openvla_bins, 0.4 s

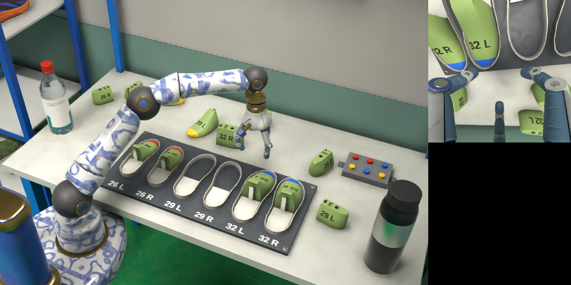R 140 11 1589, 9 78 63, -44 -53 72, 84, tips 0 -50 146, 43 25 147, -43 25 147. Base. Camera 1156, 1 -76 -65

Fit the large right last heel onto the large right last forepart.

93 81 185 111 57 60 152 128 128 128 128 128 128 128 128 128 128 128 128
